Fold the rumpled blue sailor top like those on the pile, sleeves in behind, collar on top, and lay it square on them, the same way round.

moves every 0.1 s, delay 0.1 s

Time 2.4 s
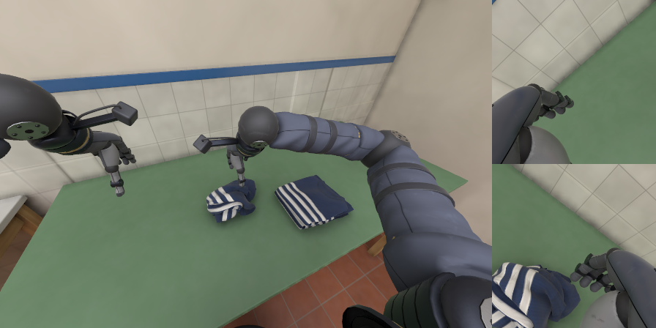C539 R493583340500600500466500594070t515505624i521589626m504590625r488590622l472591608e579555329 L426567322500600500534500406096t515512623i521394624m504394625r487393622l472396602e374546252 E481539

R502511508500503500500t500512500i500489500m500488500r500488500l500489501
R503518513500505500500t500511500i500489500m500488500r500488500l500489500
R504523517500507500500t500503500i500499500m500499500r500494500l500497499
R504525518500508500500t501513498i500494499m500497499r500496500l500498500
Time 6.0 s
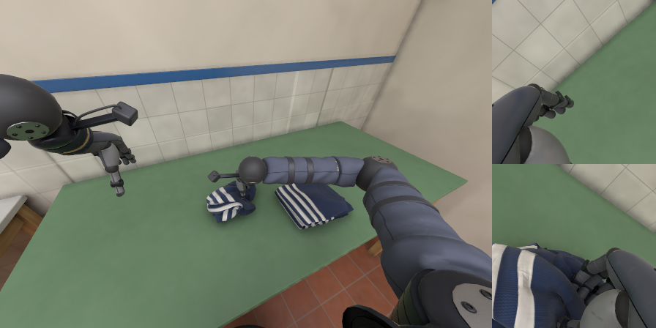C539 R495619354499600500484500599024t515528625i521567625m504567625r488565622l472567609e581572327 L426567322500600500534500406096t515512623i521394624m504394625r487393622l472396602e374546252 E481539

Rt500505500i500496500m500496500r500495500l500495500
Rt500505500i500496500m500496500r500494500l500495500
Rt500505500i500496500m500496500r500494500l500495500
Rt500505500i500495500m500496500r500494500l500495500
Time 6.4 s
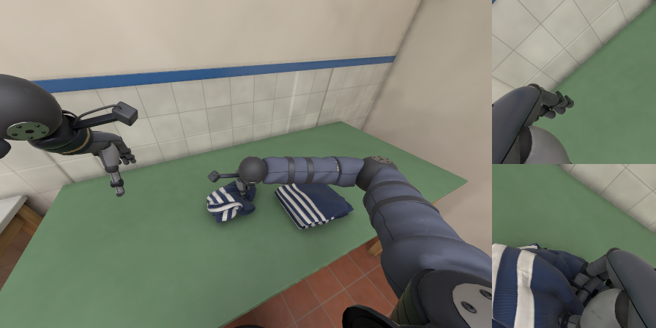C539 R495619354499600500484500599014t515533625i521563625m504562625r488558622l472561609e581572327 L426567322500600500534500406096t515512623i521394624m504394625r487393622l472396602e374546252 E481539

Rt500505500i500495500m500496500r500494500l500495500
Rt500505500i500495500m500496500r500494500l500495500
Rt500506500i500495500m500496500r500494500l500495500
Rt500506499i500494499m500496500r500494500l501495500
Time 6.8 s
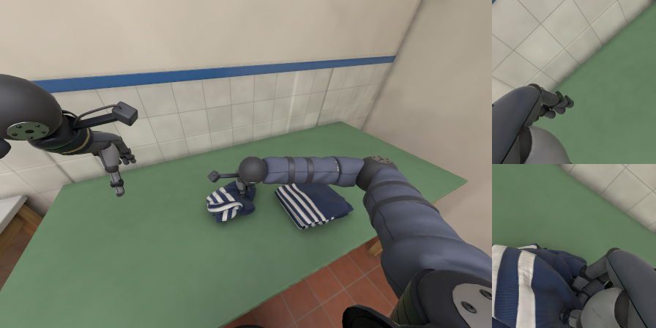C539 R495619354499600500484500599006t515538625i521558626m504558625r488552622l472556609e581572327 L426567322500600500534500406096t515512623i521394624m504394625r487393622l472396602e374546252 E481539

Rt500507499i500494499m500495500l501494500
Rt500508499i500493499m500495500
Rt500503499m500494500
Ri500498499m500494499
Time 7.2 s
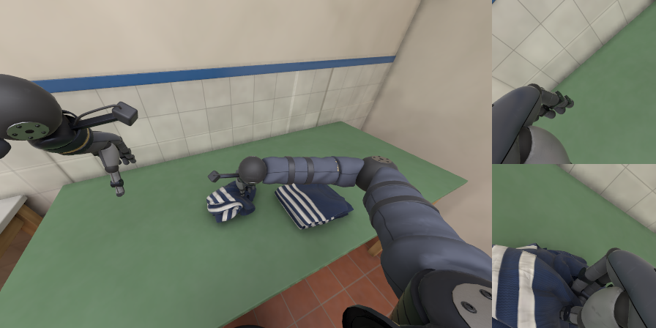C539 R495619354499600500484500599002t515539626i522557627m504555626r487547622l473549609e581572327 L426567322500600500534500406096t515512623i521394624m504394625r487393622l472396602e374546252 E481539

Rm500493499
Rt500512497i499493498m500497498
Rt502524491i499486495m500495496
Rt503535484i498480492m501492494
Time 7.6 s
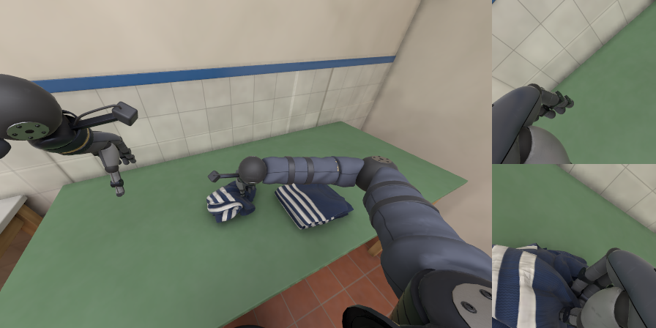C539 R495619354499600500484500599001t515538626i521555626m504553626r488547622l473549609e581572327 L426567322500600500534500406096t515512623i521394624m504394625r487393622l472396602e374546252 E481539

Rt504538481i498479491m501490494
hold
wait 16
R499495499
R498489499
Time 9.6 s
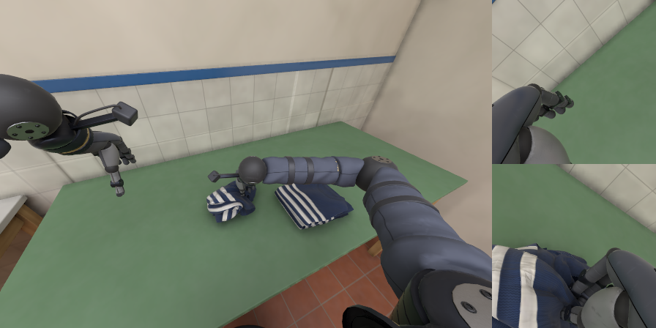C539 R495619354499600500484500599001t515539625i520555626m503553626r487547622l473549609e581571327 L426567322500600500534500406096t515512623i521394624m504394625r487393622l472396602e374546252 E481539

R496483499
R495478498
R494476498
R494476498
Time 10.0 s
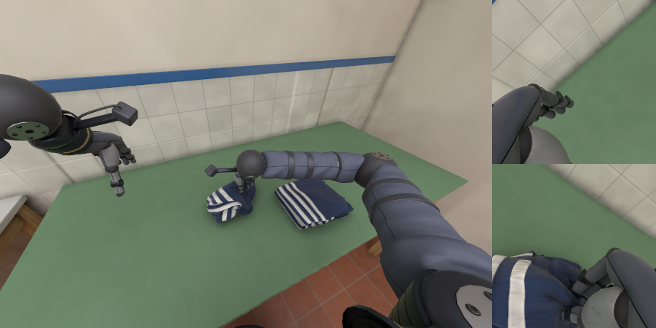C539 R494611353499600500484500599001t515539625i520555626m503553626r487547622l473549609e579567328 L426567322500600500534500406096t515512623i521394624m504394625r487393622l472396602e374546252 E481539

R495477498
R495476498
R495476498
R494476498
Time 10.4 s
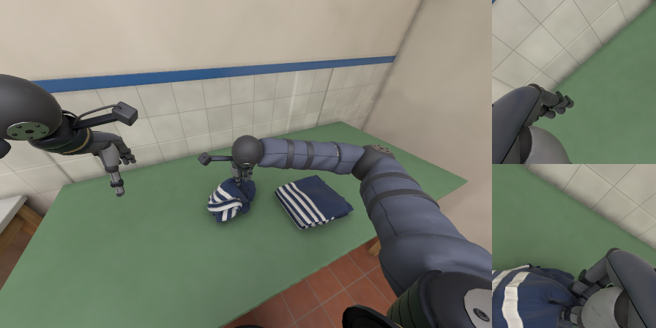C539 R491601352499600500484500599001t515539625i520555626m503553626r487547622l473549609e576563330 L426567322500600500534500406096t515512623i521394624m504394625r487393622l472396602e374546252 E481539

R494476498500501499500
R495477498
R496481499
R497487499
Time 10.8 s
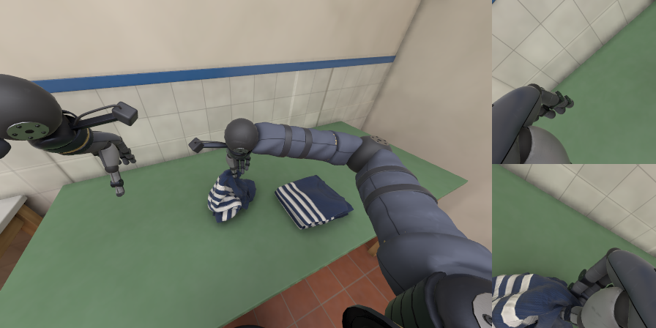C539 R489591352500600500485500599001t515539625i520555626m503553626r487547622l473549609e572558331 L426567322500600500534500406096t515512623i521394624m504394625r487393622l472396602e374546252 E481539

R499493499
R500498500
hold
hold
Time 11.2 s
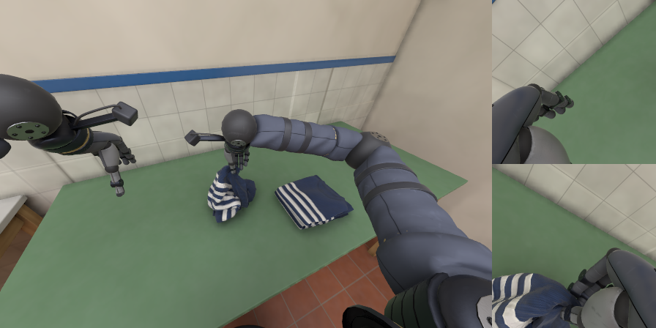C539 R488588352500600500485500599001t515539625i520555626m503553626r487547622l473549609e571557331 L426567322500600500534500406096t515512623i521394624m504394625r487393622l472396602e374546252 E481539

hold
hold
hold
hold
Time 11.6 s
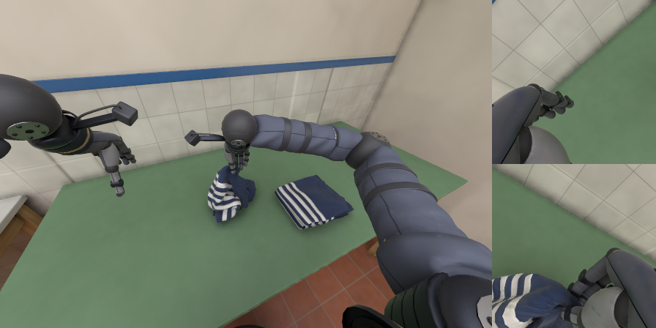C539 R488588352500600500485500599001t515539625i520555626m503553626r487547622l473549609e571557331 L426567322500600500534500406096t515512623i521394624m504394625r487393622l472396602e374546252 E481539

hold
hold
hold
hold
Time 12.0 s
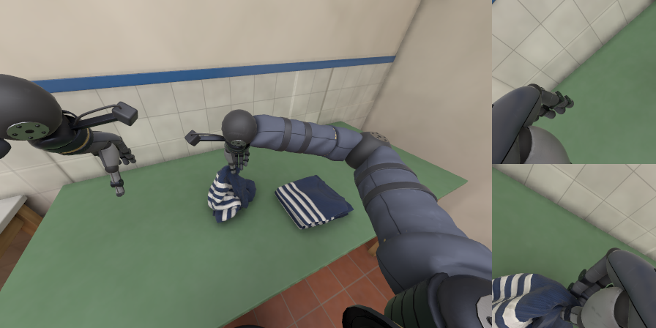C539 R488588352500600500485500599001t515539625i520555626m503553626r487547622l473549609e571557331 L426567322500600500534500406096t515512623i521394624m504394625r487393622l472396602e374546252 E481539

hold
hold
R500498500
R498491500501499501500
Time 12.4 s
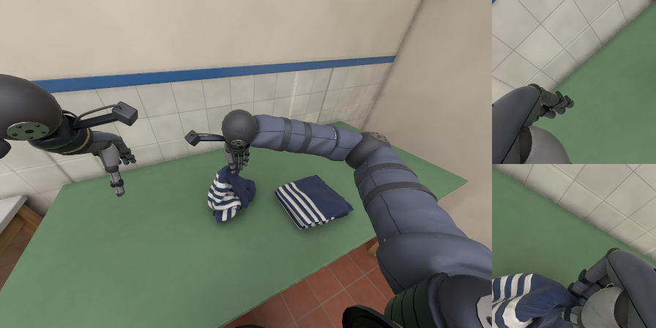C539 R488588352500600500485500599001t515539625i520555626m503553626r487547622l473549609e571557331 L426567322500600500534500406096t515512623i521394624m504394625r487393622l472396602e374546252 E481539

R496483501503497501500
R494473501505496501500
R492465501506496502500
R491462501506495502500
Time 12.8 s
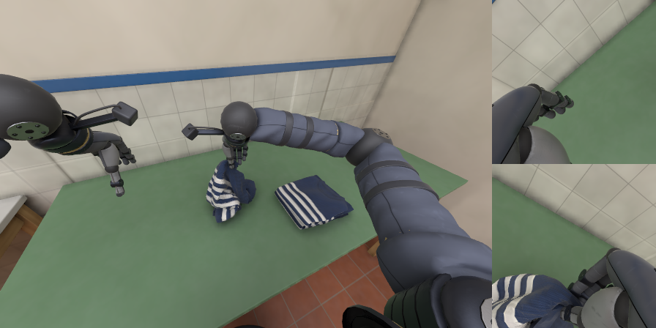C539 R486579352499600505481494598000t515539625i520555627m503553626r487547622l473549609e570552331 L426567322500600500534500406096t515512623i521394624m504394625r487393622l472396602e374546252 E481539

R491462502506495502500
R491462502507495502500
R491463502507495502500
R491462501506495502500
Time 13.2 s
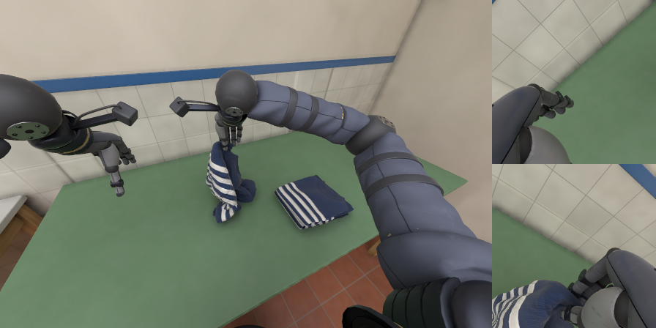C539 R482563354495599515474484595000t515539625i520556627m503553626r487547622l473549609e567544331 L426567322500600500534500406096t515512623i521394624m504394625r487393622l472396602e374546252 E481539

R492462501506495502500
R493462502508496502500
R494462502509496503500t504536482
R495462502509496504500
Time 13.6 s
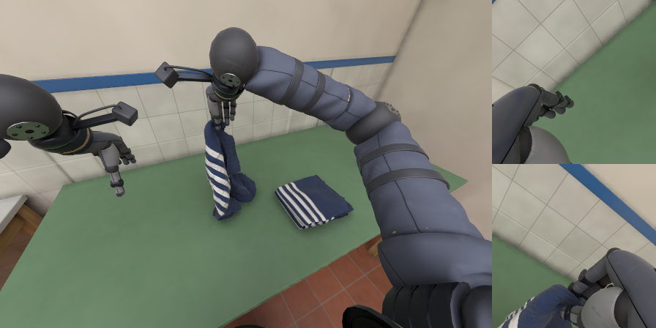C539 R479546355491596525468473591000t515539625i520556627m503553626r487547622l473549609e565537330 L426567322500600500534500406096t515512623i521394624m504394625r487393622l472396602e374546252 E481539

R496462502510497504500
R497462502511498505500
R497462502511498505500
R497462503510498505500e499492498
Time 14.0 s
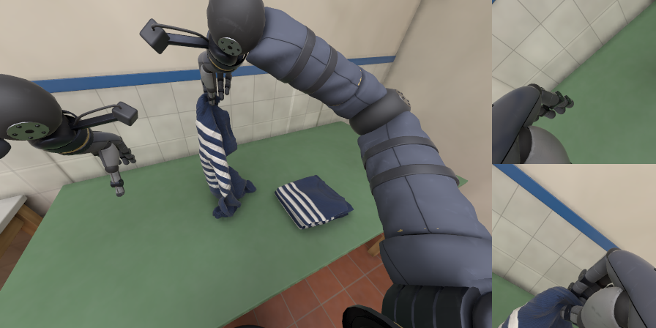C539 R477531356484592537466460585000t515540625i520556627m503554626r487547622l473549609e565532329 L426567322500600500534500406096t515512623i521394624m504394625r487393622l472396602e374546252 E481539

R497462503510497505500
R497463503511497505500
R497463502511498505500
R497462501511498506500
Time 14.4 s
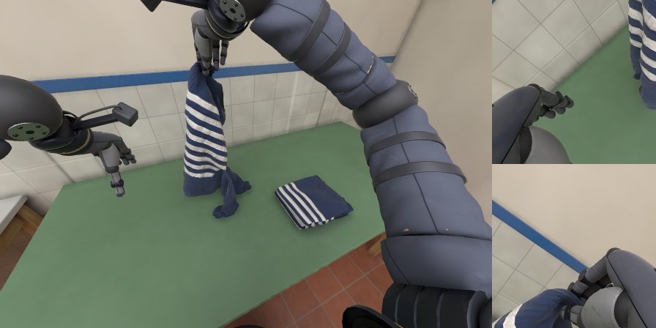C539 R475513358475582551467443575000t515540625i520556627m503554626r487547622l473549609e564527327 L426568322500600500534500406096t515512623i521394624m504394625r487393622l472396602e374546252 E481539

R497462502511498505500
R497462503511497505500
R497463503511497505500
R498463503511498505500
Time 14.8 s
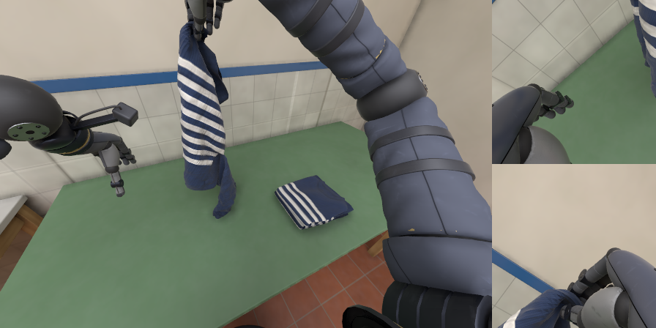C539 R473496360467571562469429564000t515540625i520557627m503554626r487547622l473549609e564523325 L426568322500600500534500406096t515512623i521394624m504394625r487393622l472396602e374546252 E481539

R497463503511498505500
R497463502511497506500
R497464502510497505500
R498471502509498504500
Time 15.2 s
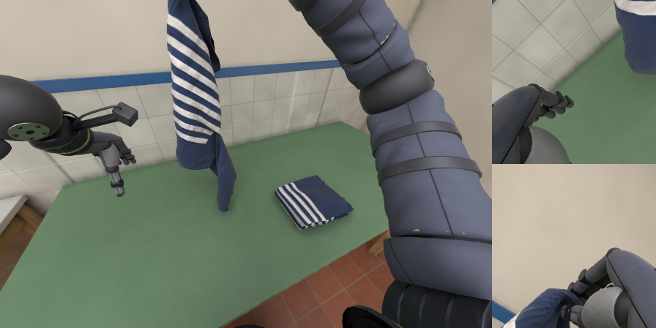C539 R471479361460557571473418550000t515540625i520557627m503554626r487547622l473549609e562519324 L426568322500600500534500406096t515512623i521394624m504394625r487393622l472396602e374546252 E481539

R498479502507499503500
R499489501
R500496500501500501500
hold
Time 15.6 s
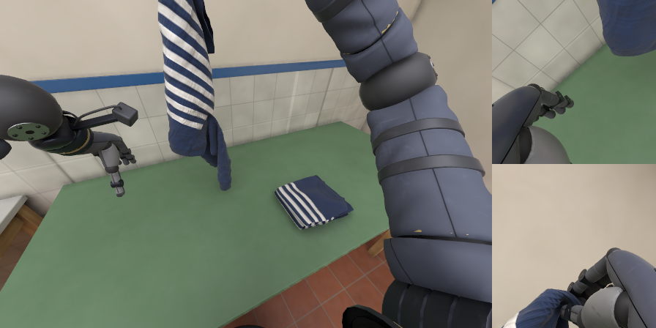C539 R471471362457551575475414544000t515540625i520557627m503554626r487547622l473549609e561518323 L426568322500600500534500406096t515512623i521394624m504394625r487393622l472396602e374546252 E481539

hold
hold
hold
hold
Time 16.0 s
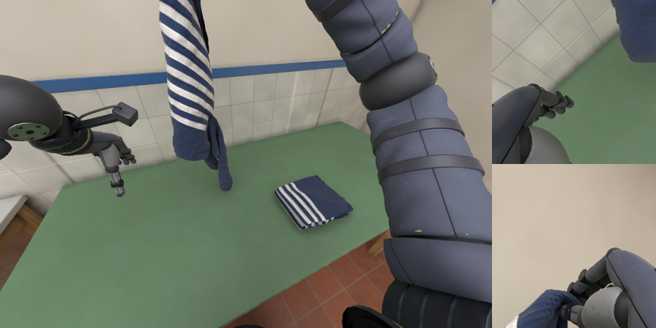C539 R471471362457550575475413544000t515540625i520557627m503554626r487547622l473549609e561518323 L426568322500600500534500406096t515512623i521394624m504394625r487393622l472396602e374546252 E481539

hold
hold
hold
hold
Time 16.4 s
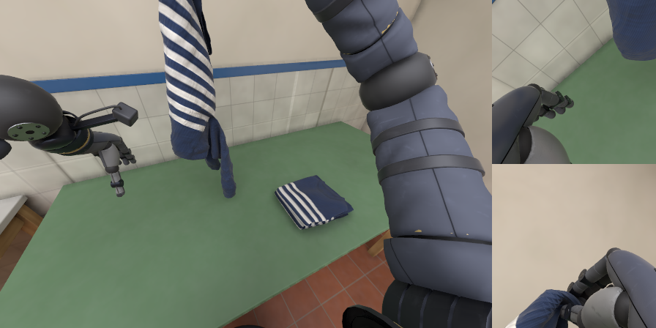C539 R471471362457550575475414544000t515540625i520557627m503554626r487547622l473549609e561518323 L426568322500600500534500406096t515512623i521394624m504394625r487393622l472396602e374546252 E481539

hold
hold
hold
hold
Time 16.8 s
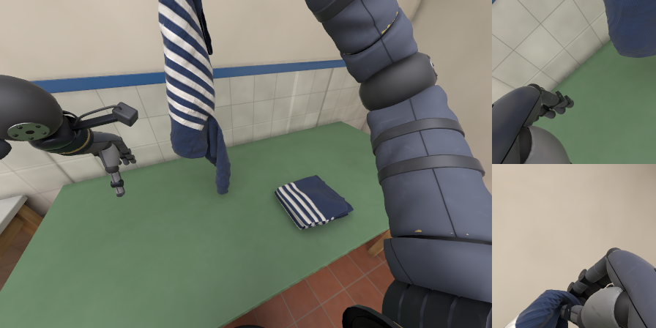C539 R471471362457550575475414544000t515540625i520557627m503554626r487547622l473549609e561518323 L426568322500600500534500406096t515512623i521394624m504394625r487393622l472396602e374546252 E481539

hold
hold
E501499
E513485
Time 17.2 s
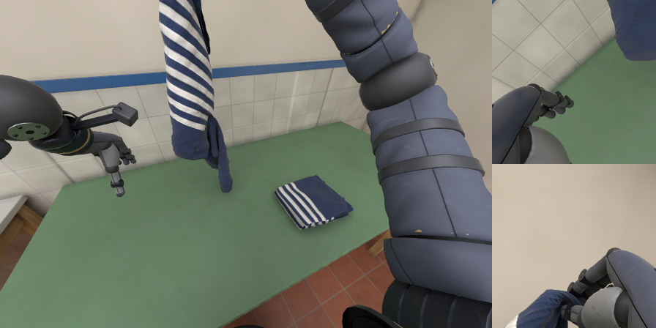C539 R471471362457550575475414544000t515540625i520557627m503554626r487547622l473549609e561518323 L426568322500600500534500406096t515512623i521394624m504394625r487393622l472396602e374546252 E481539

E534461
E552441
E553439
E536458
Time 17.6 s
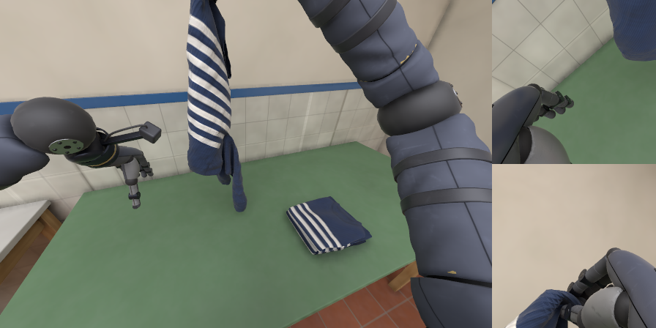C529 R490475364468550580482414547000t515540625i520557627m503554626r487547622l473549609e574522312 L441571330500600500520500402096t515512623i521394624m504394625r487393622l472396602e379550269 E489529

hold
hold
hold
hold
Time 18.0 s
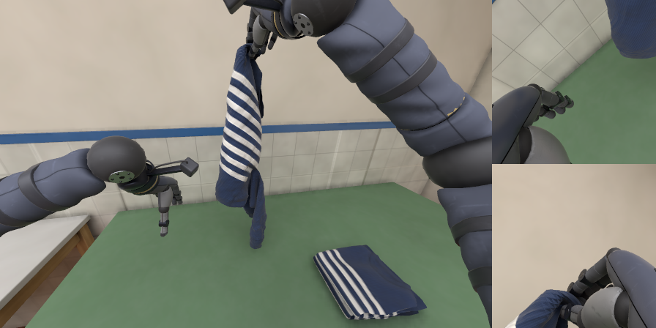C523 R503478364476550583486414548000t515540625i520557627m503554626r487547622l473549609e582525305 L451574335500600500511500401096t515512623i521394624m504394625r487393622l472396602e383552280 E494523

hold
hold
hold
hold
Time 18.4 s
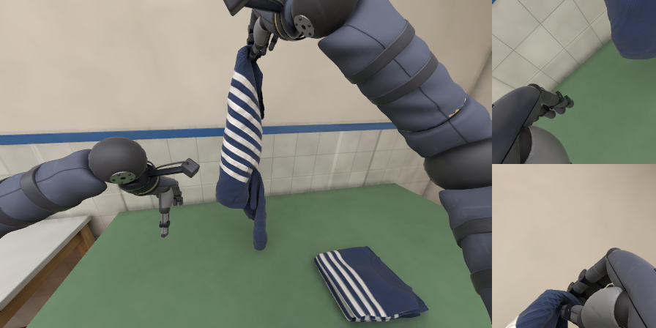C523 R503478364476550583486414548000t515540625i520557627m503554626r487547622l473549609e582525305 L451574335500600500511500401096t515512623i521394624m504394625r487393622l472396602e383552280 E494523

hold
hold
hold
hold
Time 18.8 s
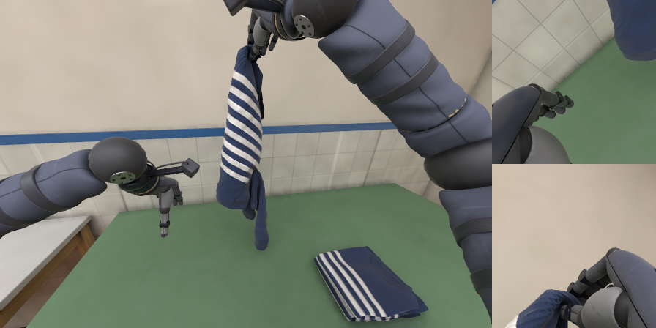C523 R503478364476550583486414548000t515540625i520557627m503554626r487547622l473549609e582525305 L451574335500600500511500401096t515512623i521394624m504394625r487393622l472396602e383552280 E494523

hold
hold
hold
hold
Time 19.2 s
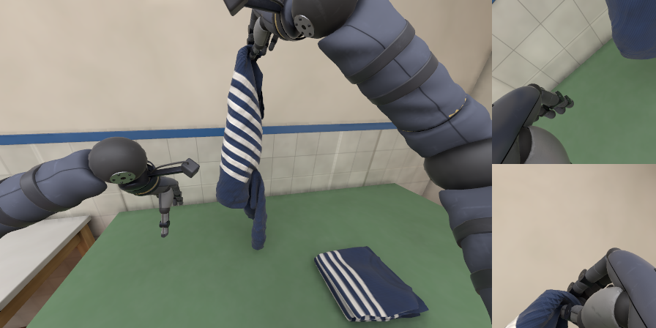C523 R503478364476550583486414548000t515540625i520557627m503554626r487547622l473549609e582525305 L451574335500600500511500401096t515512623i521394624m504394625r487393622l472396602e383552280 E494523

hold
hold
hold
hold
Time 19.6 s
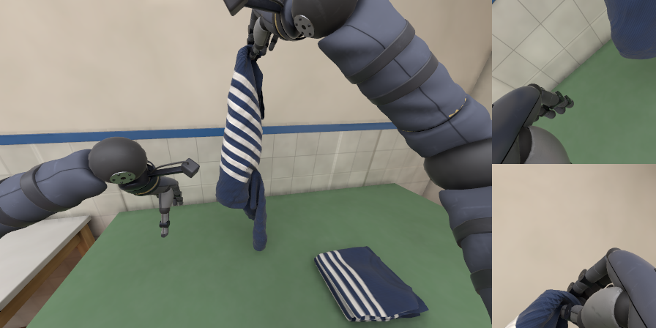C523 R503478364476550583486414548000t515540625i520557627m503554626r487547622l473549609e582525305 L451574335500600500511500401096t515512623i521394624m504394625r487393622l472396602e383552280 E494523

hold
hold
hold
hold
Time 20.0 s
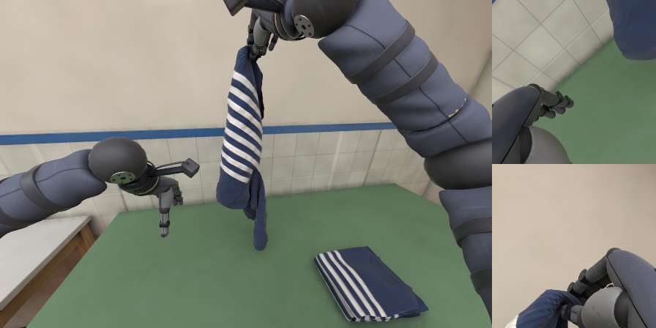C523 R503478364476550583486414548000t515540625i520557627m503554626r487547622l473549609e582525305 L451574335500600500511500401096t515512623i521394624m504394625r487393622l472396602e383552280 E494523

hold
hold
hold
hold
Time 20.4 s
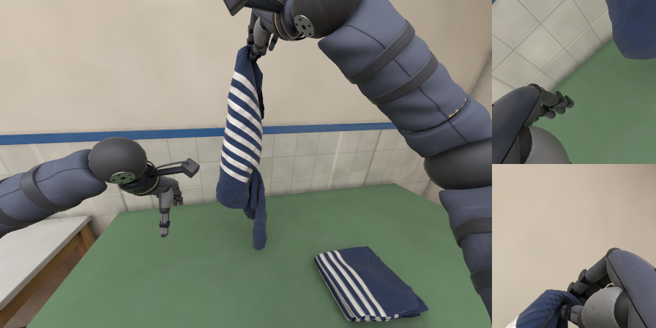C523 R503478364476550583486414548000t515540625i520557627m503554626r487547622l473549609e582525305 L451574335500600500511500401096t515512623i521394624m504394625r487393622l472396602e383552280 E494523

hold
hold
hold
Lt500499500i500501500m500501500r500501500
L497500499502503499500t500491501i500509501m500509500r500509500l500507504
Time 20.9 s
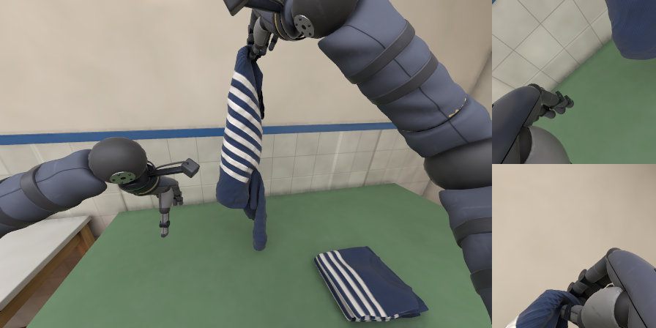C523 R503478364476550583486414548000t515540625i520557627m503554626r487547622l473549609e582525305 L451574335500600500511500401096t515512623i521394624m504394625r487393622l472396602e383552280 E494523

L493500498503506499500t500489501i500513501m500512500r500512500l500509505
L488500497505509498500t500485501i500514501m500512500r500512500l500509504
L486500496506511497500t500487500i500512500m500512500r500512500l501510504
L485500496507512496500t500498500i500501500m500501500r500507500l501506502
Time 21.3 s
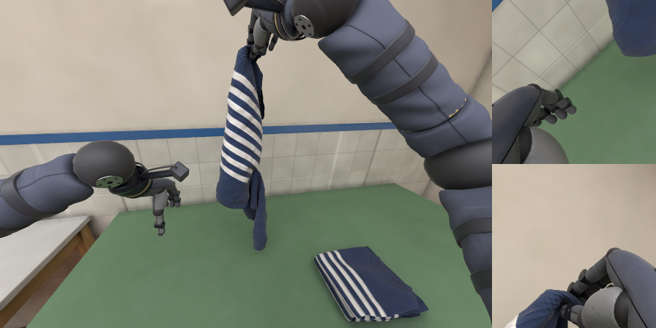C523 R503478364476550583486414548000t515540625i520557627m503554626r487547622l473549609e582525305 L447574334503600506501506400076t515499624i521409626m504406625r488406622l472405607e376556272 E494523

L485500497507512496500t500490500i500505500m500504500r500508500l500507502
L485500497507513497500t500496500i500503500m500503500r500503500
L485501497507513497500i500504500m500505500r500503500
L485501497507512496500i500502500m500505500
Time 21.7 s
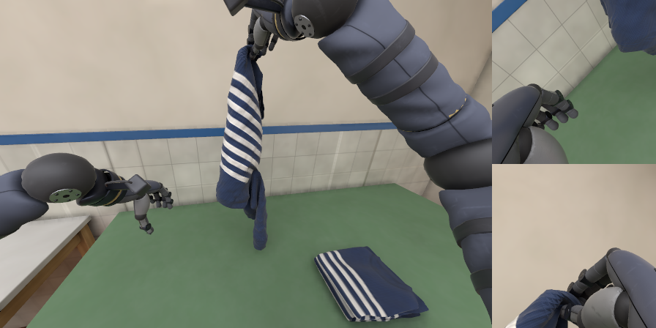C523 R503478364476550583486414548000t515540625i520557627m503554626r487547622l473549609e582525305 L441574334509598515482517403062t515490624i521415626m504412625r488414622l472413609e369561259 E494523

L485500496507512496500t500490500i500505500m500502500
L484500496506513497500t500501500i500501500m500502500
L484501497506513497500t500502500
L485501498507512496500
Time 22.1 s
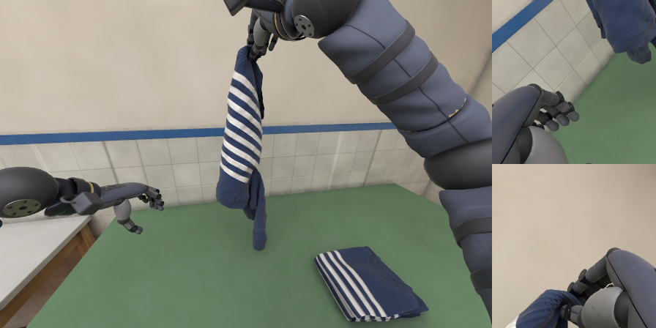C523 R503478364476550583486414548000t515540625i520557627m503554626r487547622l473549609e582525305 L434574332518596522465527410055t515487625i521418626m504415625r488415622l472413609e364564245 E494523

L485501497507512496500
L484500497507512497500
L484501497507513497500
L485501498507513497500
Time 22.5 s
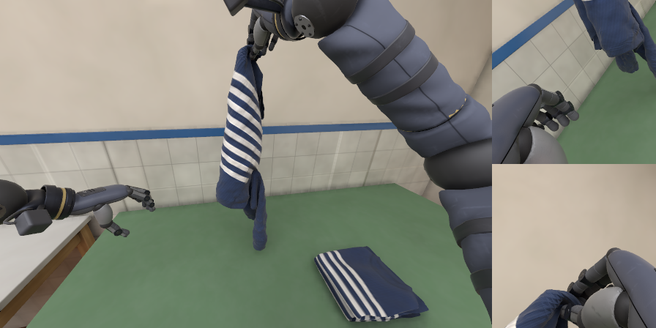C523 R503478364476550583486414548000t515540625i520557627m503554626r487547622l473549609e582525305 L428574331527592528451538422060t515490624i521416626m504415625r488415622l472413609e362565235 E494523

L485501498507512497500
L485501498507512497500
L485501497507513496500
L484500497507513496500
